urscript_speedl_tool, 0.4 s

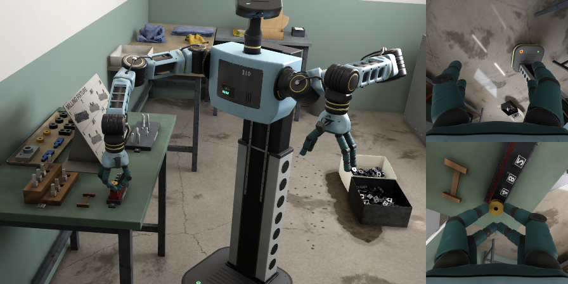R -281 794 1358, 0 100 0, 92 0 39, 18, tips 18 -19 130, 19 16 130, -19 6 127, -19 -5 127. L 344 549 1147, 0 100 0, -76 0 64, 112, tips 19 66 131, 19 -66 131, -19 -66 131, -19 66 131. Base. Camera 867, 2 41 91, 100 -5 0

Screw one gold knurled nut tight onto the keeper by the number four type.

speedl(in_tool([0.017, -0.037, 0.002, 0.01, 0.00, 2.23]), a=5) # right
rq_move(247) # right
set_thumb([-0.001, -0.035, 0.017]) # right
set_index([0.000, 0.049, 0.032]) # right
set_middle([0.000, 0.034, 0.024]) # right
set_ring([0.000, -0.034, 0.025]) # right
speedl(in_tool([0.001, -0.001, 0.001, 0.00, 0.00, 0.00]), a=5) # left
rq_move(0) # left
set_thumb([0.000, 0.000, 0.000]) # left
set_index([0.000, 0.000, 0.000]) # left
set_middle([0.000, 0.000, 0.000]) # left
set_ring([0.000, 0.000, 0.000]) # left
set_base([0.000, 0.000, 0.000])
